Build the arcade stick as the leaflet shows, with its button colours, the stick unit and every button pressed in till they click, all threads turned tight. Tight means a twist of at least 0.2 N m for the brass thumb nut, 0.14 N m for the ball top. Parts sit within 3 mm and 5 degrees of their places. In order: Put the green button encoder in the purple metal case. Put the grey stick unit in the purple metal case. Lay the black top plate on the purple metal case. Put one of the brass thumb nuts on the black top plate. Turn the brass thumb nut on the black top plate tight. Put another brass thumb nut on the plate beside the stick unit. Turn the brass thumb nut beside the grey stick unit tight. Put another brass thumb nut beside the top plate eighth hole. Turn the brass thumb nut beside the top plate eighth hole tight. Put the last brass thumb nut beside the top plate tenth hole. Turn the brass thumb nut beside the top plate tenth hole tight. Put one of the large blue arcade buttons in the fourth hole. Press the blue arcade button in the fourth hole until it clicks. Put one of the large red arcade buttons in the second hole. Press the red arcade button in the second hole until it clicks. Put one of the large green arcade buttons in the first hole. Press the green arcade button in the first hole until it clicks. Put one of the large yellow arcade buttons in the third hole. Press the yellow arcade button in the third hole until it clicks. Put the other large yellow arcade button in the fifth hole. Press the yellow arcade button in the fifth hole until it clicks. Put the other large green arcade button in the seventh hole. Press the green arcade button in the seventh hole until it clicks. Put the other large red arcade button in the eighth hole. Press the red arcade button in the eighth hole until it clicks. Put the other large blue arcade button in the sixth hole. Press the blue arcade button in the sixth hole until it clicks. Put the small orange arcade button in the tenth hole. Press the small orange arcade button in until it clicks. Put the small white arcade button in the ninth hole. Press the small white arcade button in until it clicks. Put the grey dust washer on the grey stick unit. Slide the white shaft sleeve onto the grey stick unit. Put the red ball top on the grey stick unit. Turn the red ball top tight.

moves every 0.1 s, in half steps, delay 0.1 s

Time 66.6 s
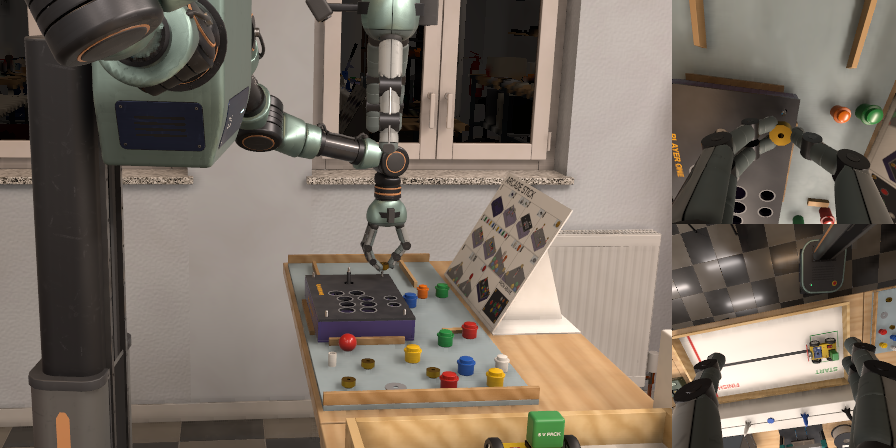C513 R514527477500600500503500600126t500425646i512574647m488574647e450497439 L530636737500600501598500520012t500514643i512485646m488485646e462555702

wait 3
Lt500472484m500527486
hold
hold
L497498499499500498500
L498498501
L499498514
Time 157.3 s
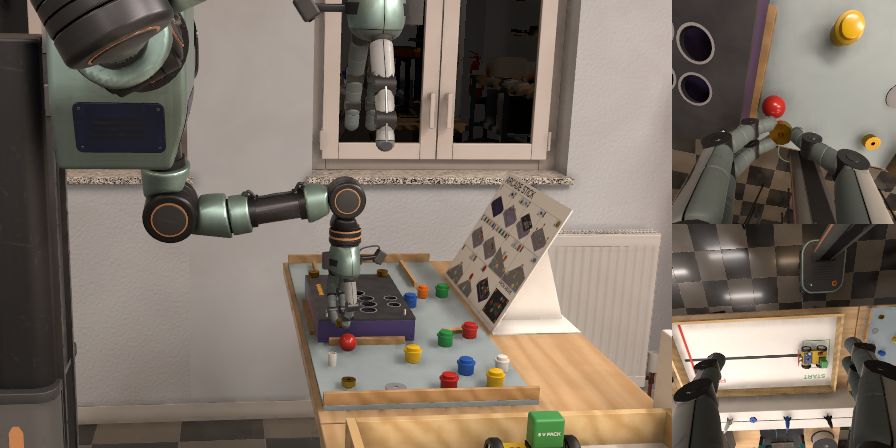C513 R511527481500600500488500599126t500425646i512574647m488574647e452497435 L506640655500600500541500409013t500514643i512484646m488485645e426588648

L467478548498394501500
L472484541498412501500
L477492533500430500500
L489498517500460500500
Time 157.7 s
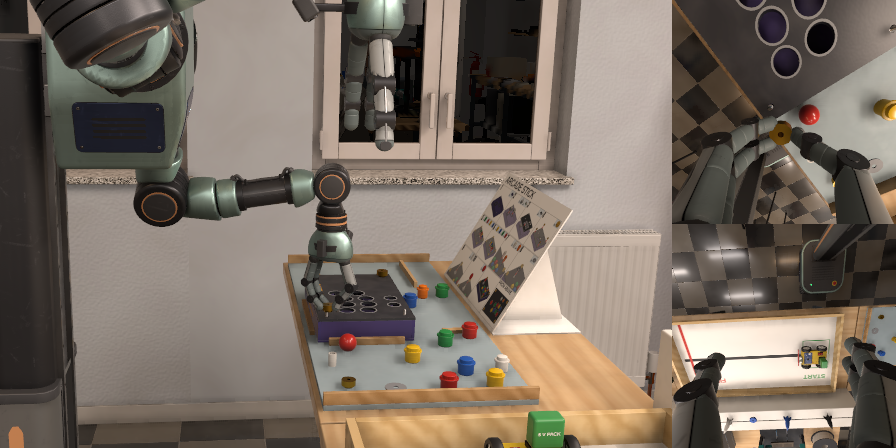C513 R510527481500600500488500599126t500425646i512574647m488574647e452497434 L499636664500600500591500458013t500514643i512484646m488485645e420583662

hold
Lt500472484i500527487
L497498499
hold
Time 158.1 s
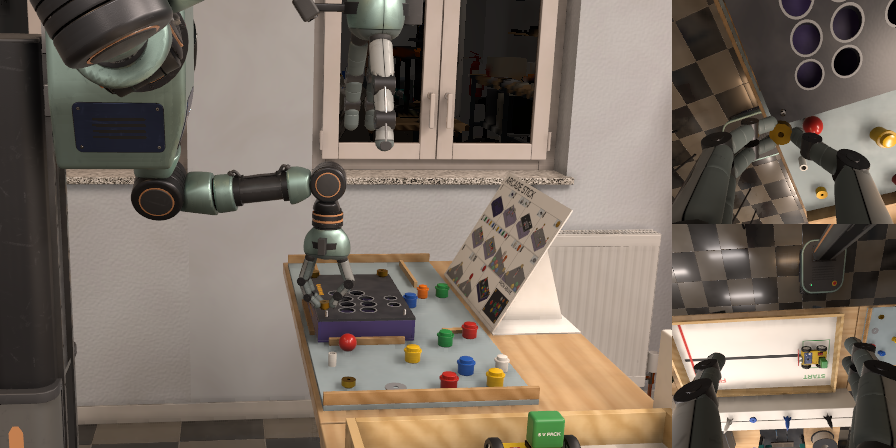C513 R510527481500600500488500599126t500425646i512574647m488574647e452496435 L498636667500600500597500475013t500514643i512485646m488485645e419582665

hold
hold
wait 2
L504500516
L508500527
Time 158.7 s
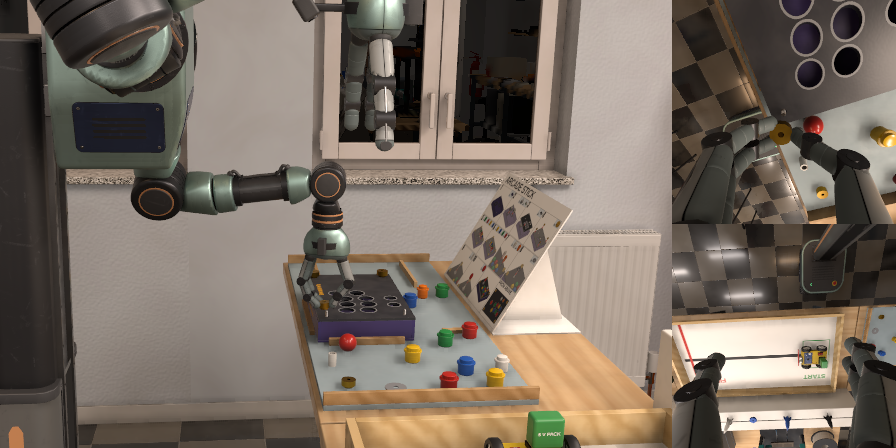C513 R510527481500600500488500599126t500425646i512574647m488574647e452496435 L498636667500600500597500474013t500514643i512485646m488485645e419582665

L506502524
L500506509
L498508501
L497508499
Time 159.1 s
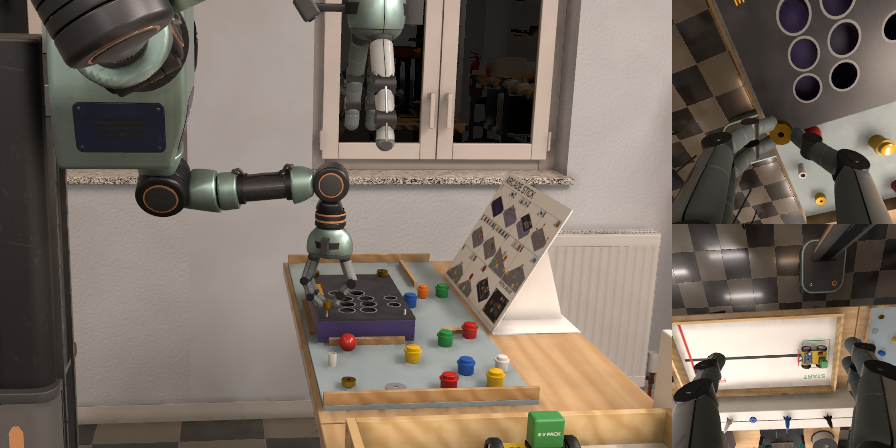C513 R511527481500600500488500599126t500425646i512574647m488574647e452497434 L500637670500600500597500474013t500514643i512485646m488485645e420581668

L497508499
L498508501
L498506501
hold
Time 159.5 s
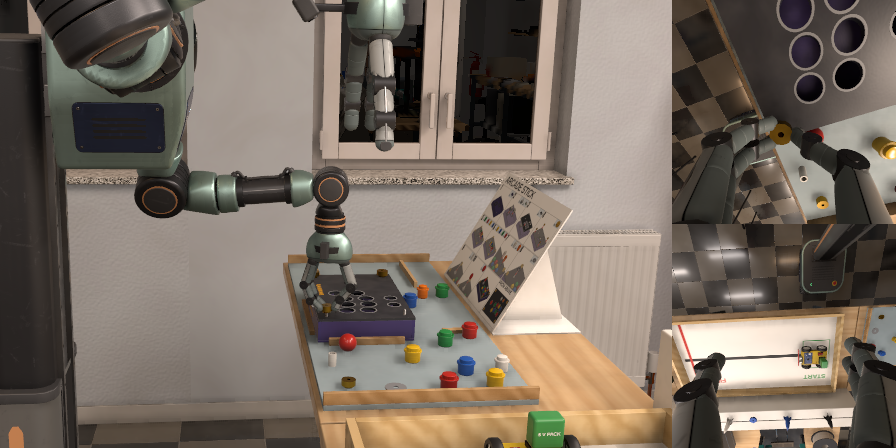C513 R510527481500600500488500599126t500425646i512574647m488574647e452497435 L499639670500600500597500474013t500514643i512485646m488485645e420581667

hold
L498498501
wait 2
L498502501500512500500
L498504501500528500500
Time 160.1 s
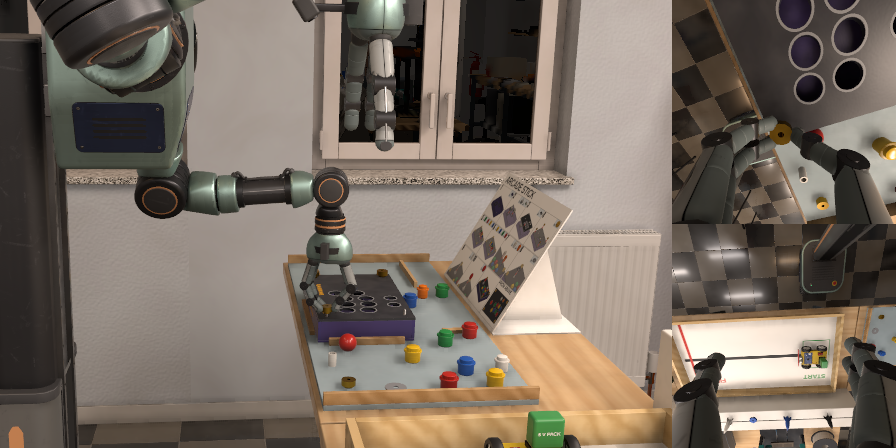C513 R510527481500600500488500599126t500425646i512574647m488574647e452497435 L500639670500600500596500474013t500514643i512485646m488485645e420581666

L497504499500564500500
L497500499500596500500
L497498499500614500500
L496498500500620500500
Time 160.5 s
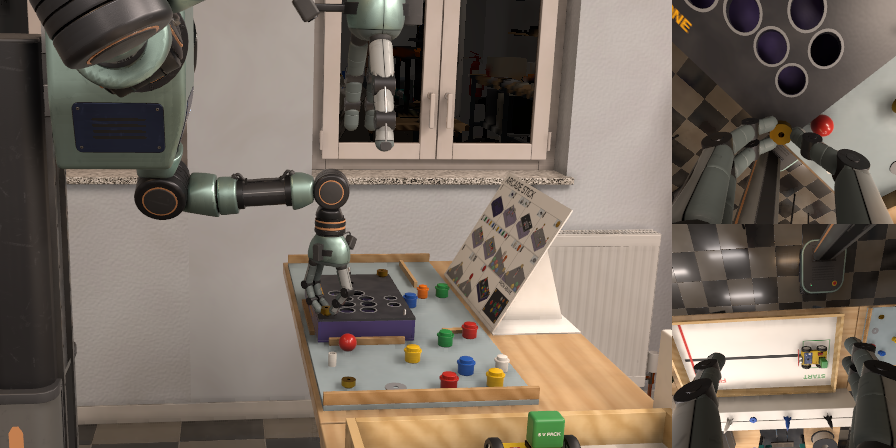C513 R510527481500600500488500599126t500425646i512574647m488574647e452497434 L499640670499600500572500430013t500515644i512485646m488485645e420582666

L496498500499622498500
L496500502499626498500
L496498502500626500500
L496498502500624500500
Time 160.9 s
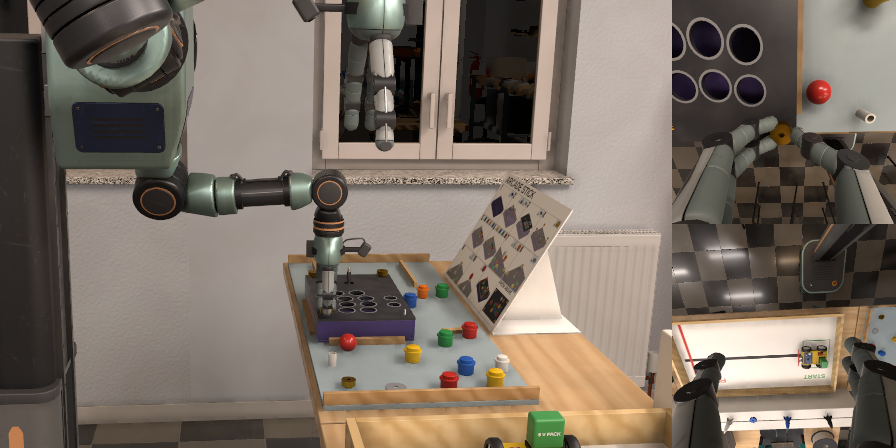C513 R510527481500600500488500599126t500425646i512574647m488574647e452496434 L499640670500600500495500400013t500515644i512485646m488485645e419582665

L497500504498626501500
L497500504498626501500
L497498504500624500500
L497498504500620500500
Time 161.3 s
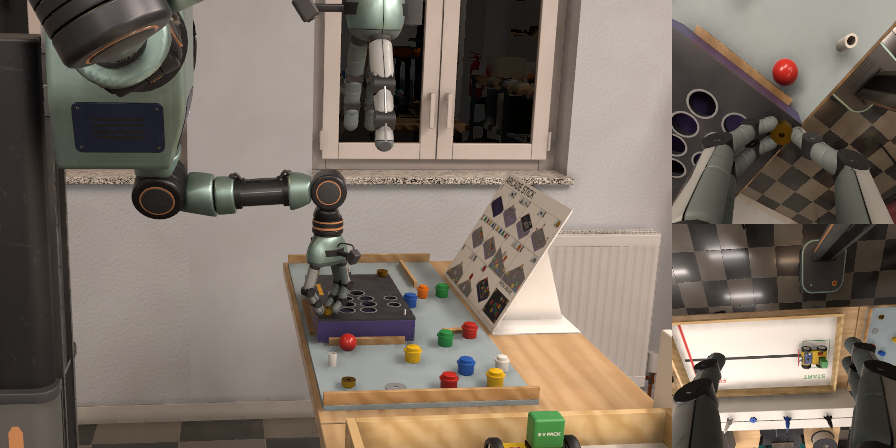C513 R510527481500600500488500599126t500425646i512574647m488574647e452496435 L498640670500600501419500441013t500515644i512485646m488486645e419582666

L497500504500620500500
L500500504500618500500
L500498504501618502500
L500498504501622502500
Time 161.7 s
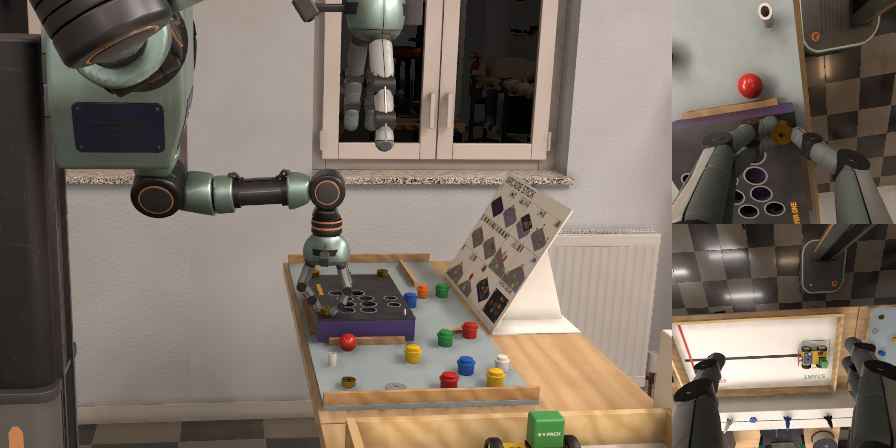C513 R510527481500600500488500599126t500425646i512574647m488574647e452496435 L498640671501600500402500520013t500515644i512485646m488486645e418581666

L502500504500620500500
L502500504500620500500
L501500502500622500500
L501500502500618500500
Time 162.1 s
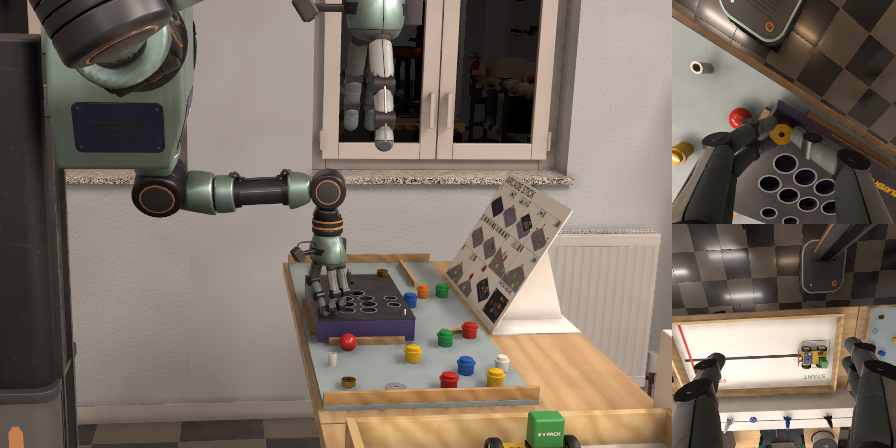C513 R510527481500600500488500599126t500425646i512574647m488574647e452496435 L499640671501600500449500586013t500515644i512485646m488486645e419581667

L501500502500620500500
L503500501502618499500
L503500501502620499500i500527486
L502500499502620499500
